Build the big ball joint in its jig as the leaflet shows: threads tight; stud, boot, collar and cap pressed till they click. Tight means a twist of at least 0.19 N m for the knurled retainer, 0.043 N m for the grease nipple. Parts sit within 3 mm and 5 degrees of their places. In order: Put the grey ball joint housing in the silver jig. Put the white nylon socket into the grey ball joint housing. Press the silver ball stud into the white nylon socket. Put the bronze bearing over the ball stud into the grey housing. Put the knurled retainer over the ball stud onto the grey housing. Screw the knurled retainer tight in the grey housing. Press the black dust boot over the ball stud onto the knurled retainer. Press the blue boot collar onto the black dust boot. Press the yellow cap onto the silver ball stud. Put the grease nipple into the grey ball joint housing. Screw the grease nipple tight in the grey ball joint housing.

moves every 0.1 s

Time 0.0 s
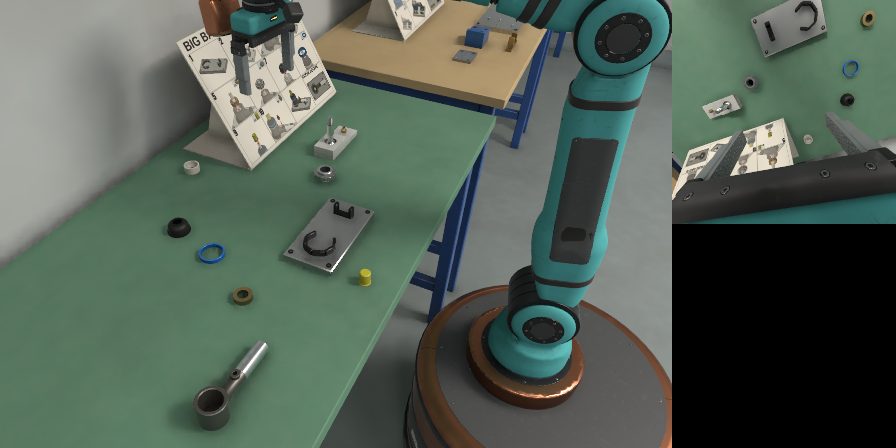C541 R467611478500600500444500417110

R501499500500500500497
R501498494500498501500
R500498485499495503494
R499500471499490505500
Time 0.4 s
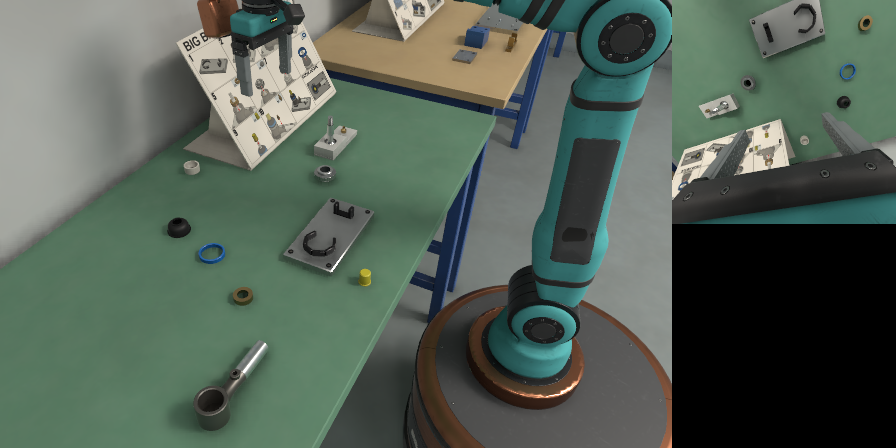C541 R467611475498600500447499415101

R498506459498485507495
R498511451498482508500
R498514448497480510494
R497515447497480510500
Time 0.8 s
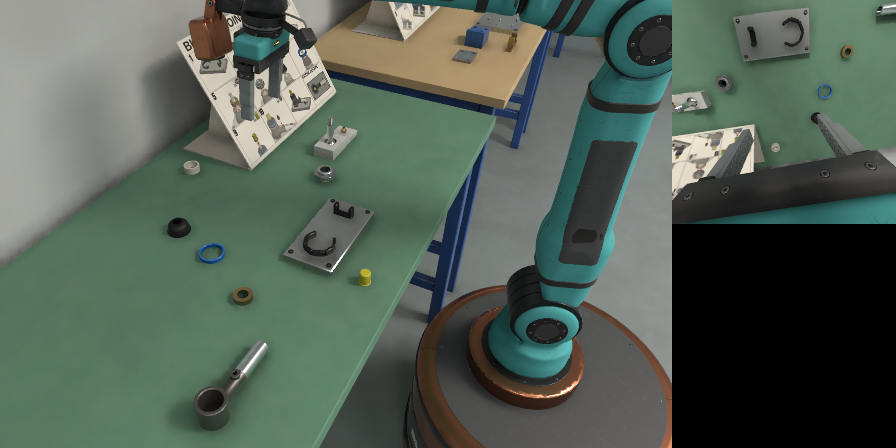C541 R466615457489599496468493405090

R497516448497480510494
R497517448497480510500
R498517448497480510494
R498517447497480510500
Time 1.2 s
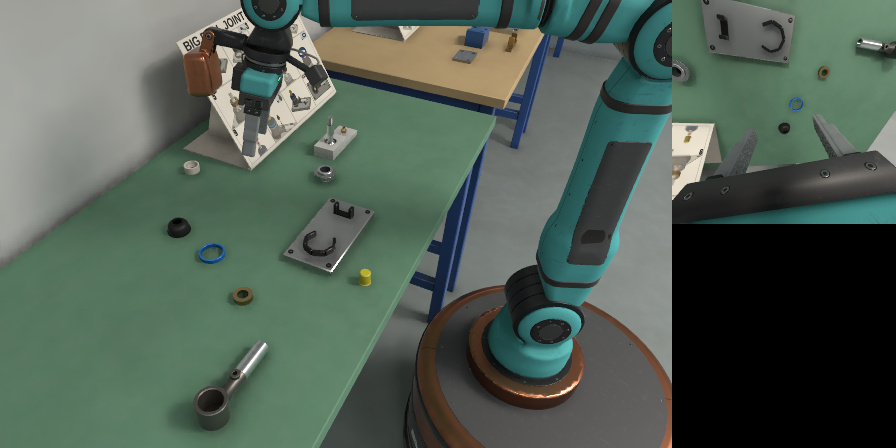C541 R465622438479597489494488401078

R498517447497480510494
R498518448496480510500
R498518448496480510494
R498518448497480510500
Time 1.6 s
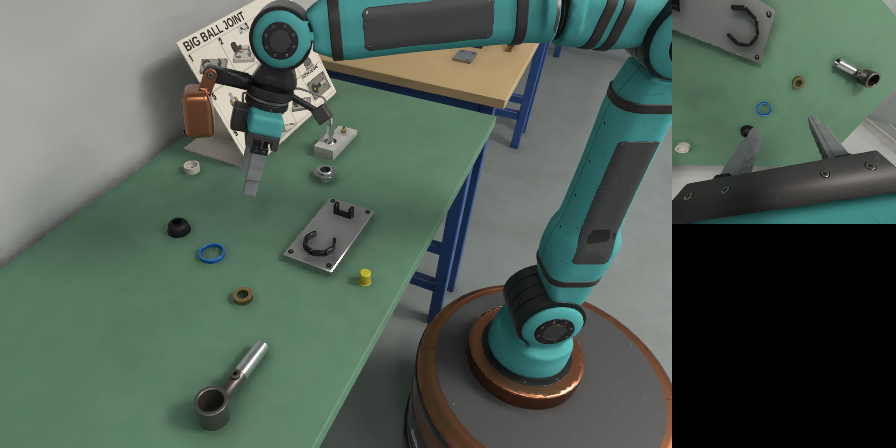C541 R464629419472594479521485403066

R498518447497479510494
R499518447497479510500
R499519448496480509494
R499519449496480509500
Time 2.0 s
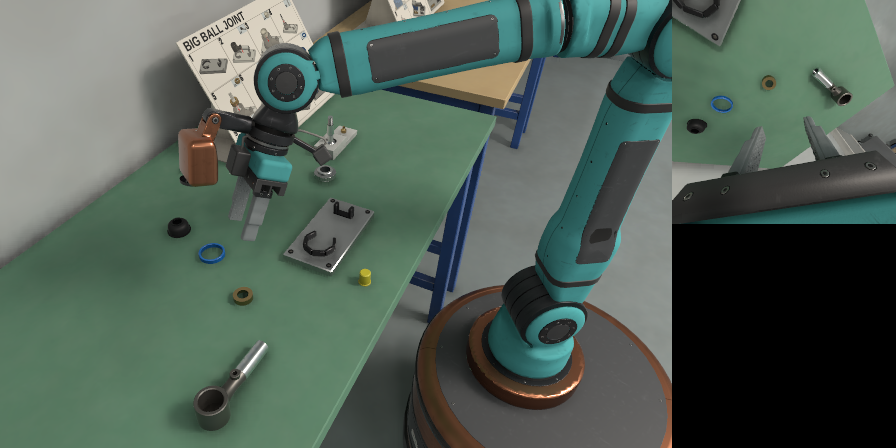C541 R463636400468589468547486413054

R499519449497480510494
R499519448497480510500
R500519448497480510495
R499520449496479509500
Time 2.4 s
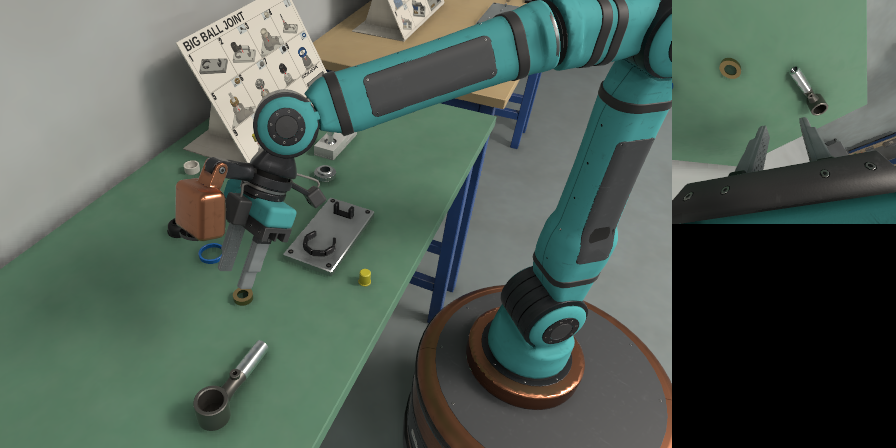C541 R462643381467584458568490428043

R499521449497479509494
R499522450497480510500
R500522451497480510500
R501521458497483508500
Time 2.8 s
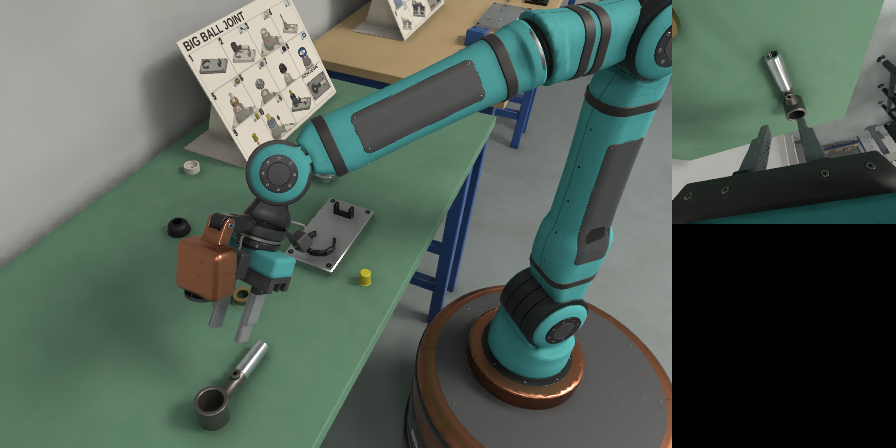C541 R462652363470579447585497448037

R501519468497487506500
R501513481498492504500
R501506491499496502503
hold
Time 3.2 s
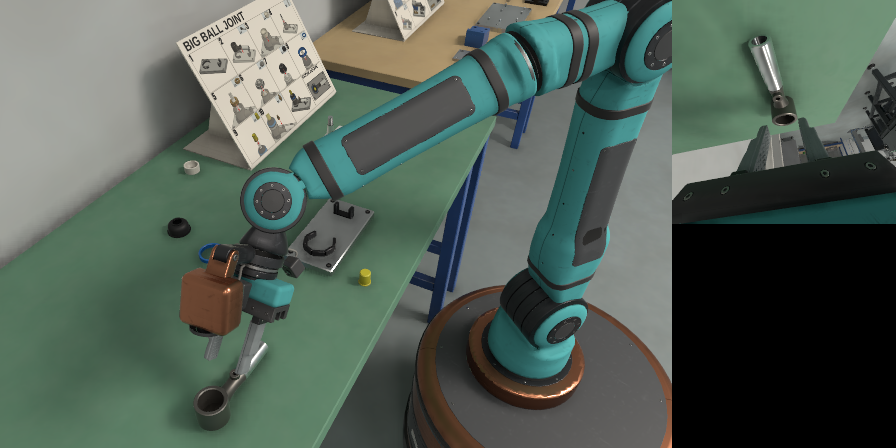C541 R462656357472577443590500456040

R501499500500500500495
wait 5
R502498500
hold
hold
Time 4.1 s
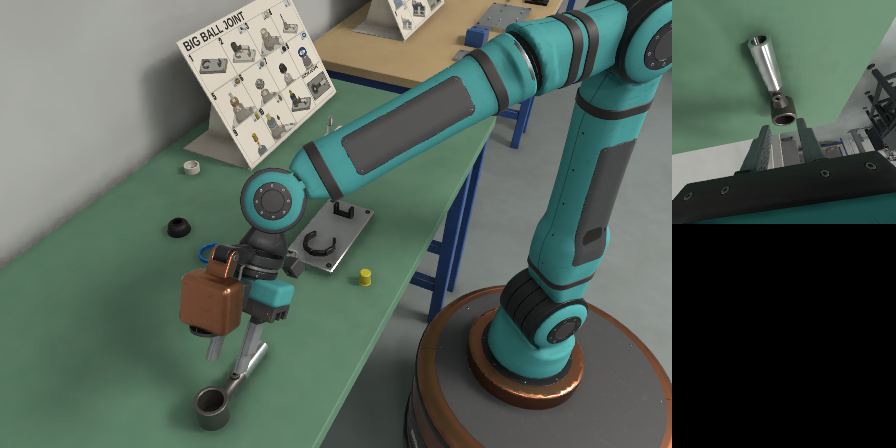C541 R462656357472577443590500456035

R502498501
hold
hold
R501500500500500500503
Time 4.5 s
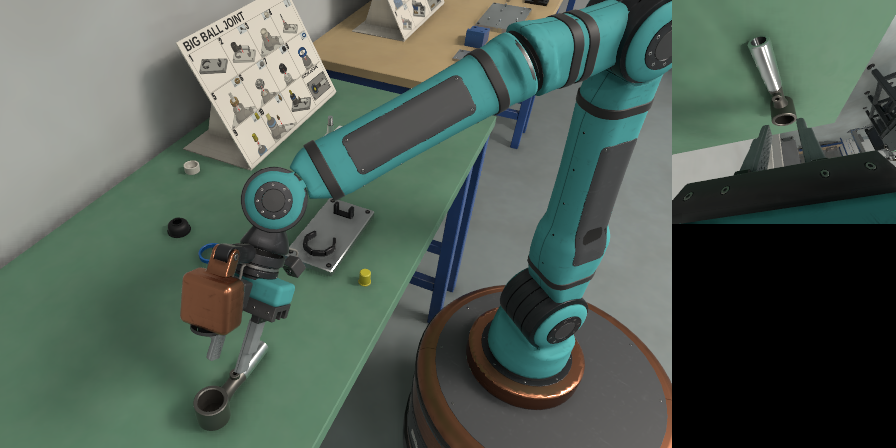C541 R462656357472577443590500456035

R500508500
R500518499500500500493
R499529499
R499534498
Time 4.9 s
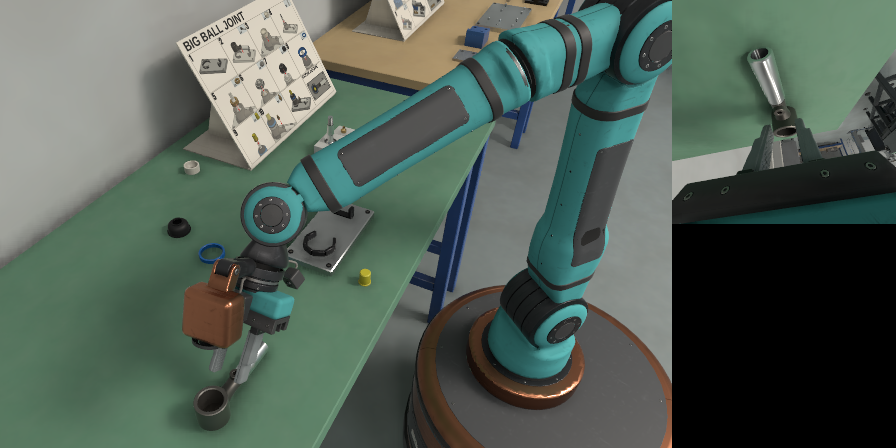C541 R462662356472577443590500456031

R500529499
R501519500
hold
R501502501
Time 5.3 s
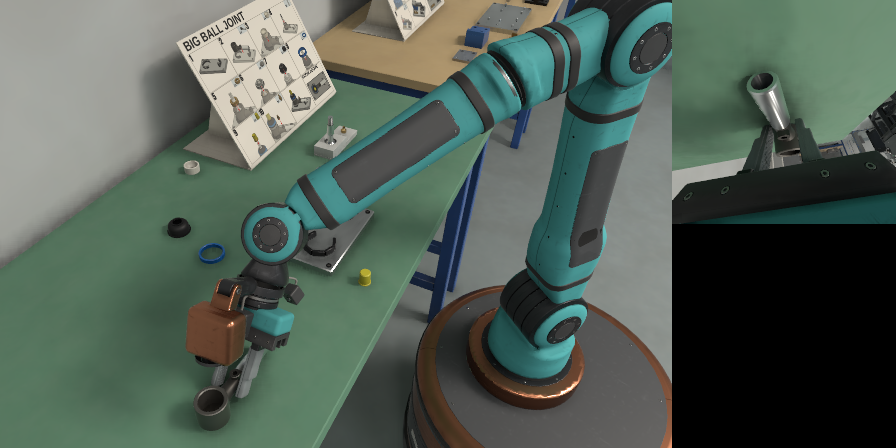C541 R462671356472577443590500456031

hold
R501499500500500500469
hold
hold
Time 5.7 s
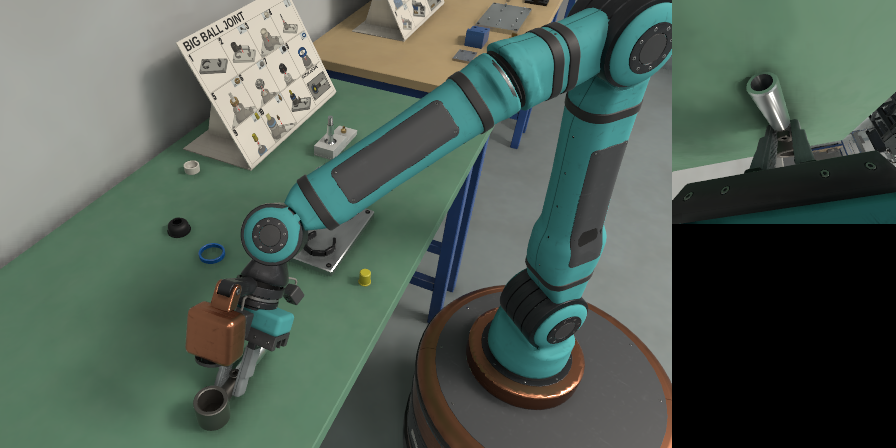C541 R462671356472577443590500456020

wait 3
R504492505
R507486512
R513480527
R518478540
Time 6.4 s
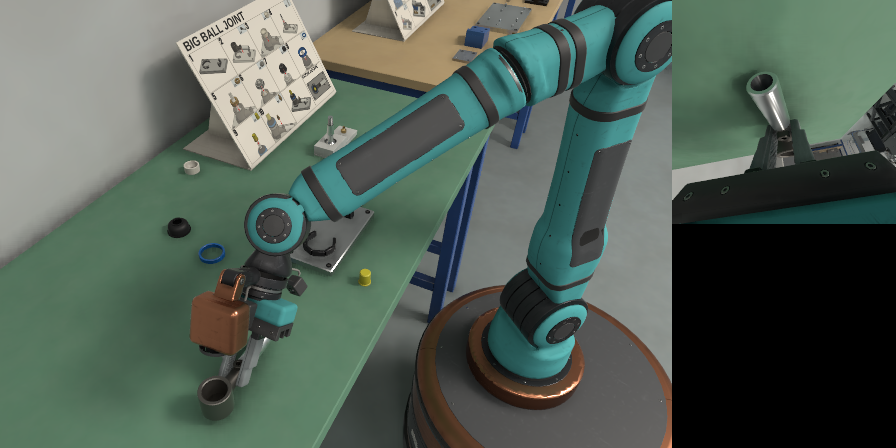C541 R463668360472577443590500456020

R522480551500501500500
R524483555
R525486556501500500500
R525487556501500500500
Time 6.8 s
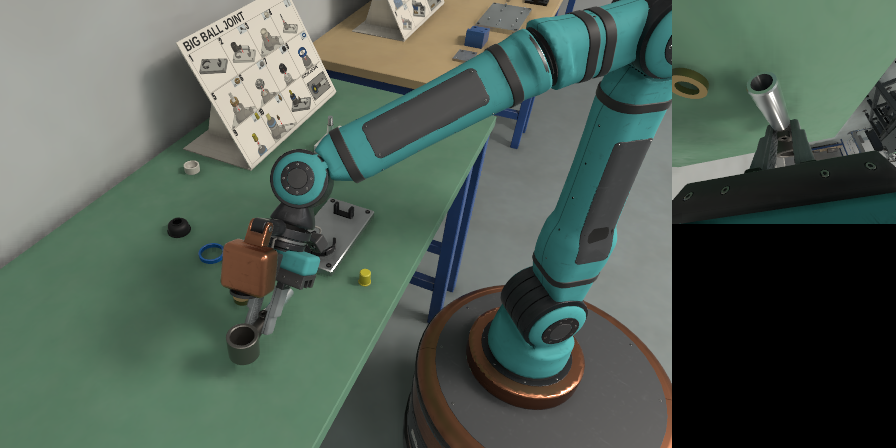C541 R471662379472577443590500456020

R525488557502500499500
R525489557
R525489558
R526490558
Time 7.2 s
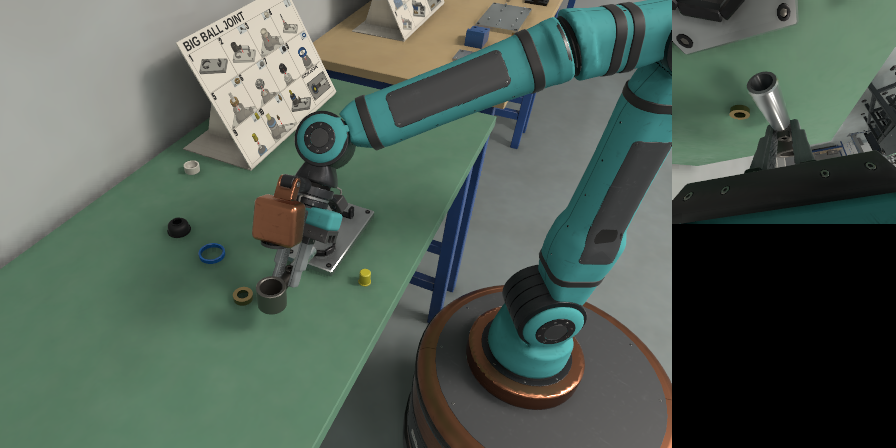C541 R480659400473578444590500456020

R526490558501500500500
R525492557
R525493557502501499500
R525495557
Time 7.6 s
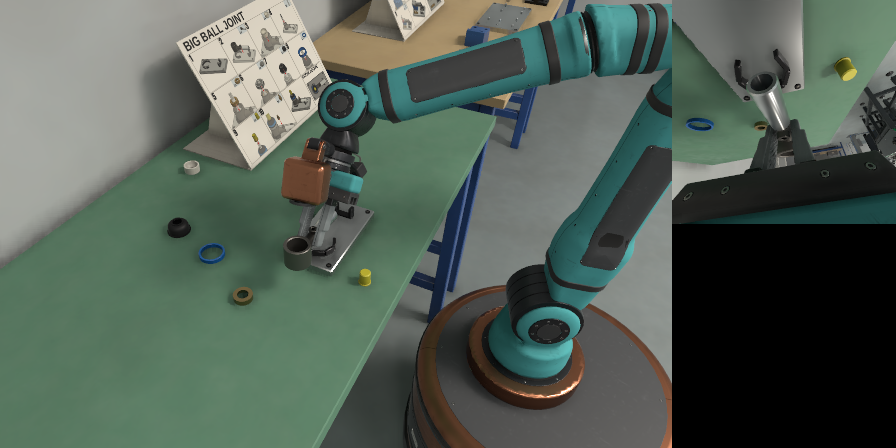C541 R487657418473579444590500456020

R523497553
R520501547501500500500
R514506533
R509509519
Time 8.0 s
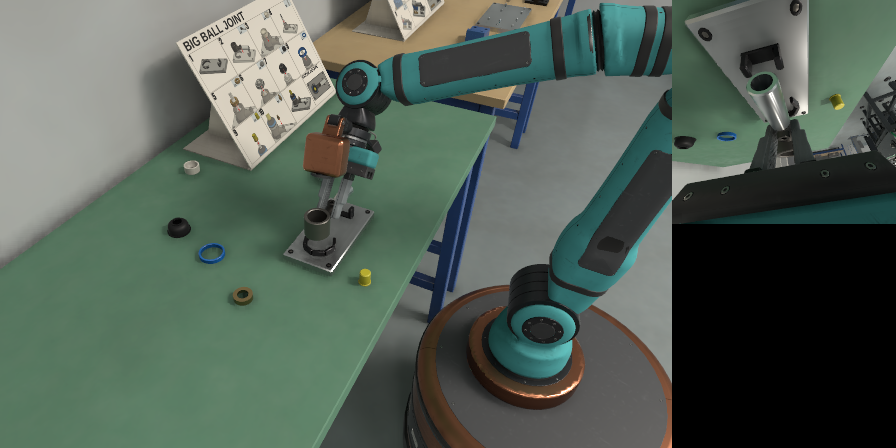C541 R495657438473579445589500455020

R504507507
hold
hold
hold
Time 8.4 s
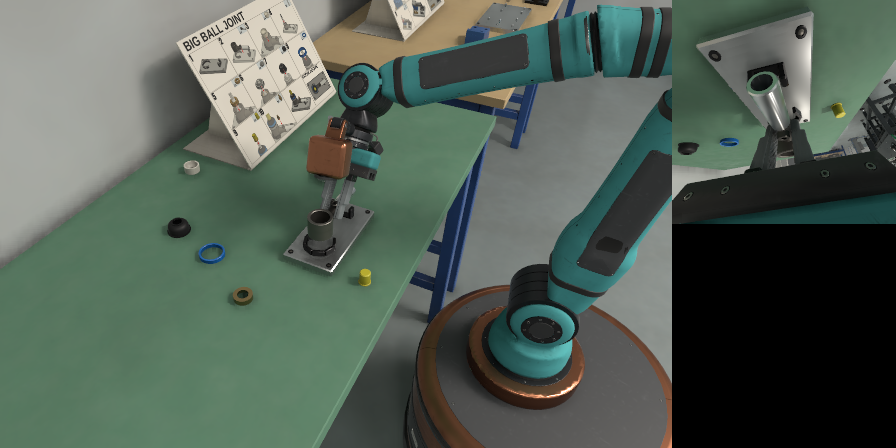C541 R496660440473580446589500455020

R501502501
R500507501500499500500
R500510500
R500510500
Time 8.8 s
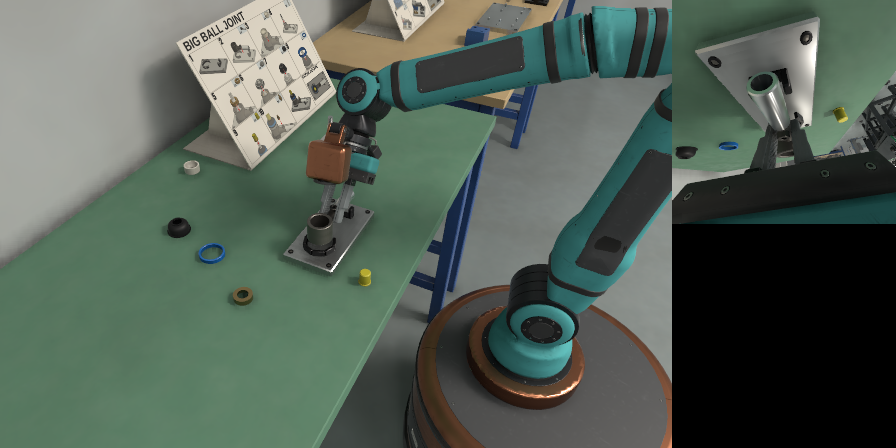C541 R496663440474580446590500456020

R501509500
R501508500
R501507500
R501505500
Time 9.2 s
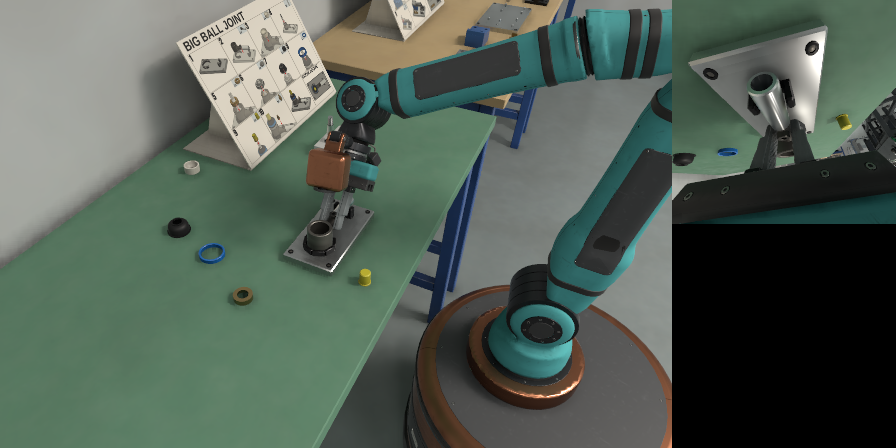C541 R496667440474580446590500456020

R501502500
R501500500
hold
hold
R501498500
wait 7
R501499500500500500516
hold
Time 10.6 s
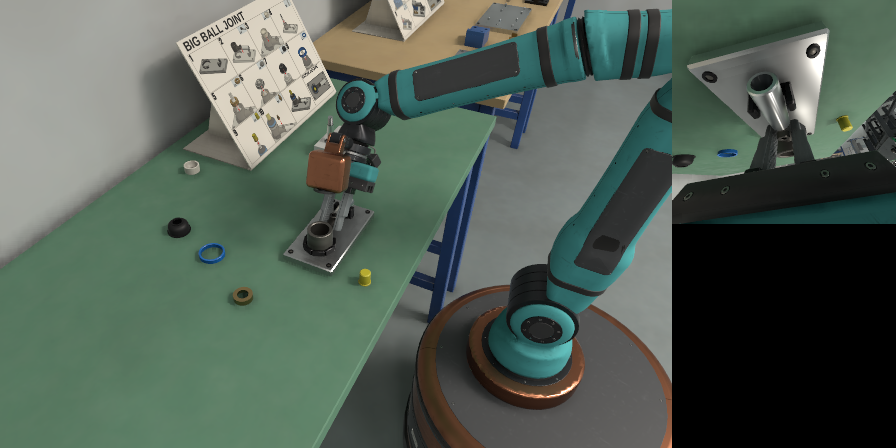C541 R496667440474580446590500456026

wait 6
R501499499
hold
hold
R501498500
R502491501500503501500
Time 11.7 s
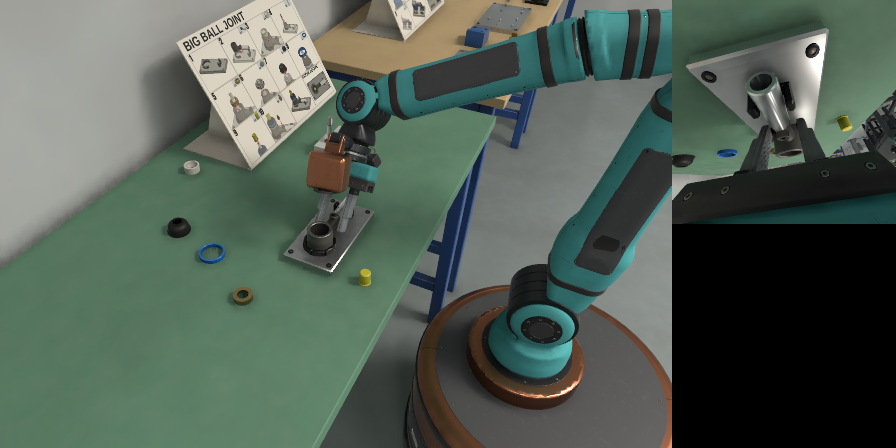C541 R496667440474580446590500456036

R503482503500506501504
R505473509500512502500
R504472518500517503500
R497477526500520504500
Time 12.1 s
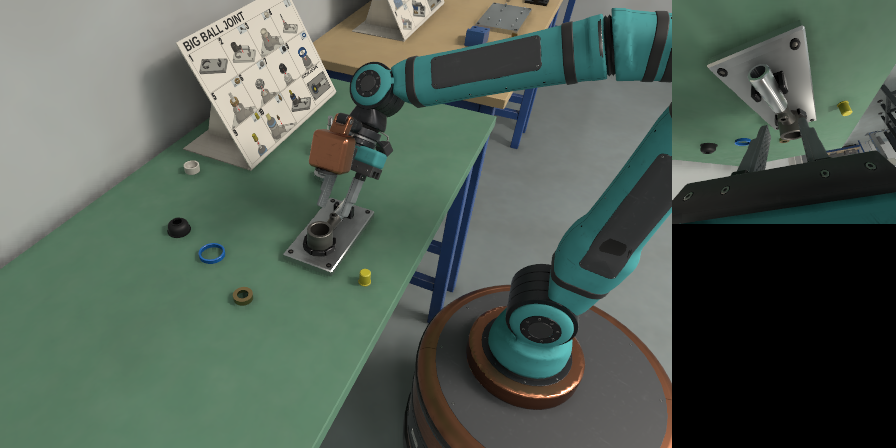C541 R497658444463579451582502442040

R487485531499522504500
R476492532499522503500
R470497531500522503500
R467499529500522504500
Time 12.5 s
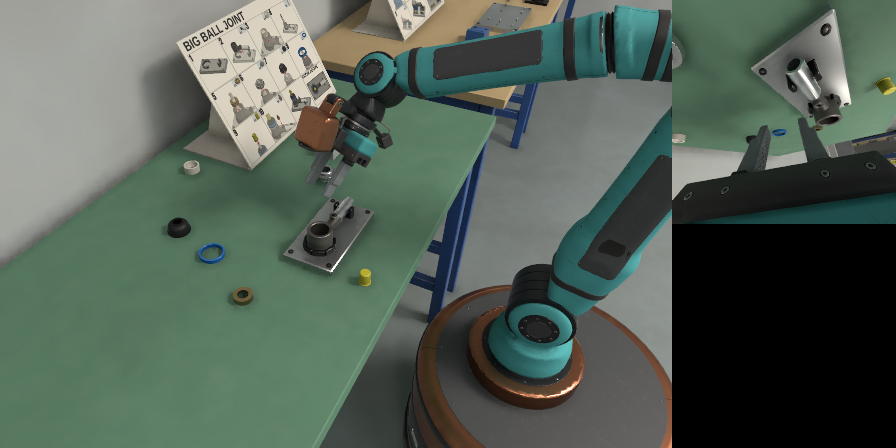C541 R490655454450577460565503424040

R466500527500522504500
R465501526500523504500
R464501525501523504505
R464501524501522504500
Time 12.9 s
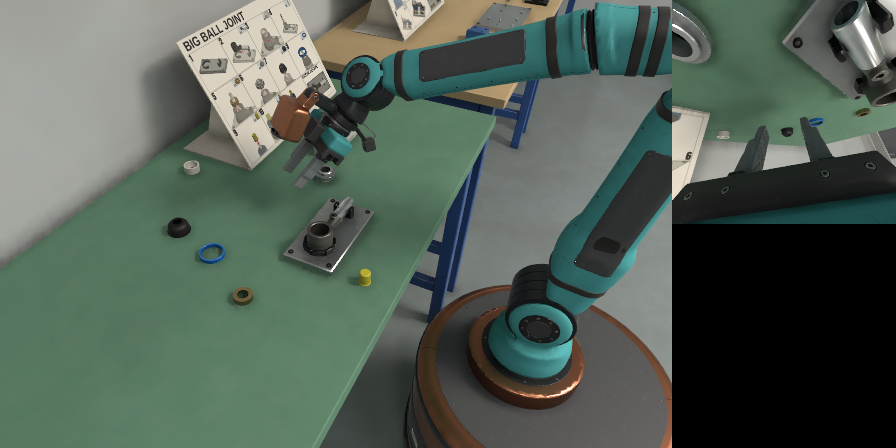C541 R475656465436574478538506408045

R464502523500522504500
R464502522500522504500
R464502522500522504500
R464502522501522504500
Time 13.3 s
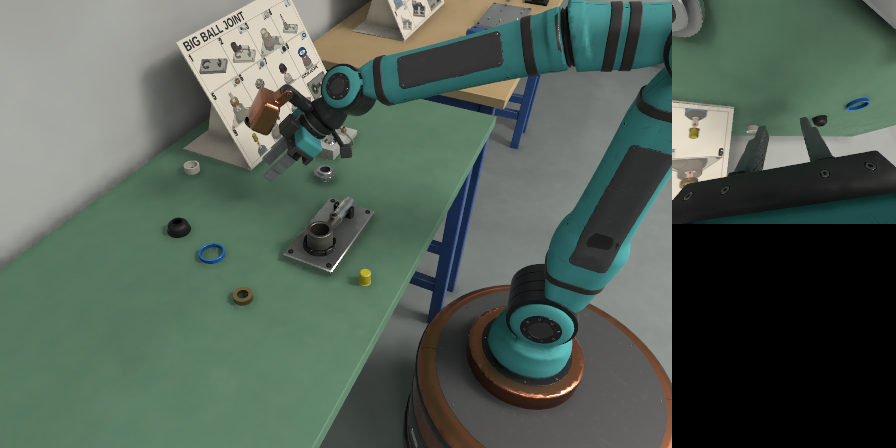C541 R462657473430571496512506401045

R464503521500522504500
R466503519500521504500
R468502518500520504500
R470501516501519504500
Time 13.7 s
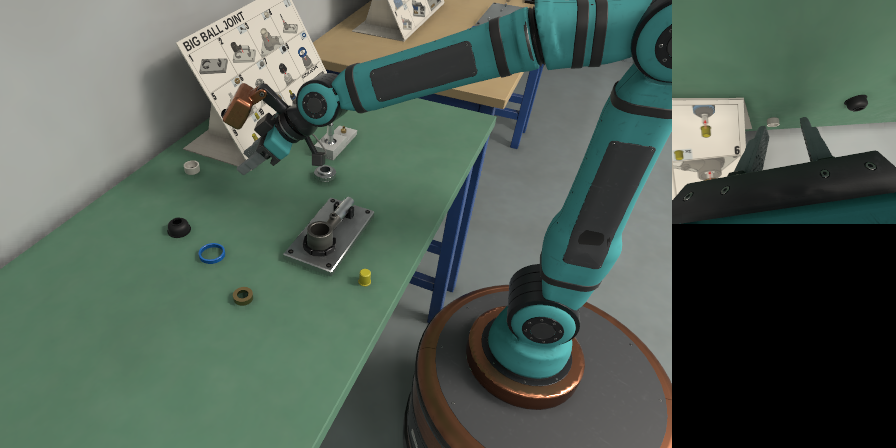C541 R450658481429568515485505401045

R472502515501517503500
R473501514500516503500
R473502514500517503500
R473502515500517504500
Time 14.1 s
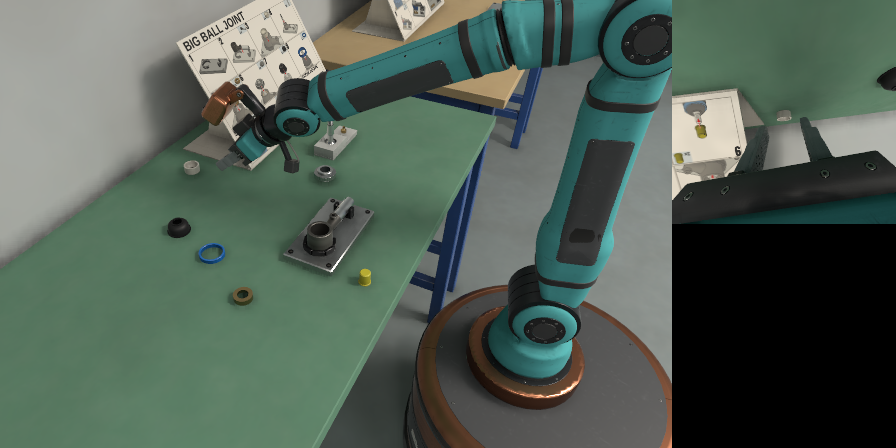C541 R439659486431566530464505407045

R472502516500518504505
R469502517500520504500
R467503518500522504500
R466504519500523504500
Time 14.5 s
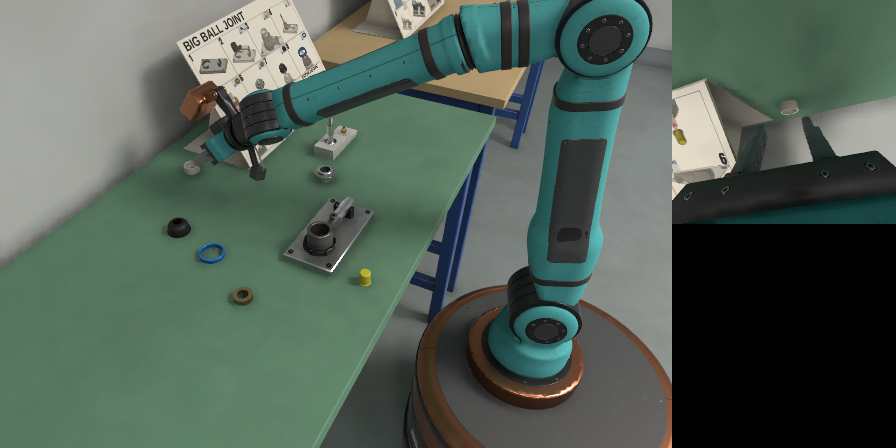C541 R427661492438563546442502419050

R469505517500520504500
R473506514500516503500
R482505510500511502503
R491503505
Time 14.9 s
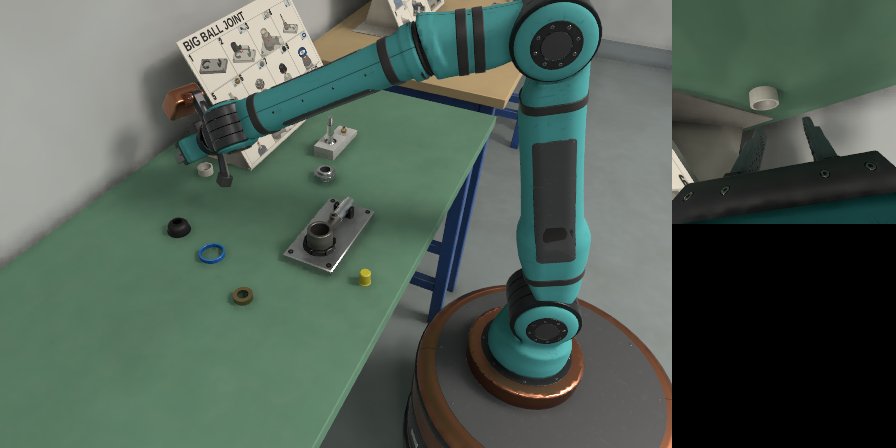C541 R418663497446562557428500431053

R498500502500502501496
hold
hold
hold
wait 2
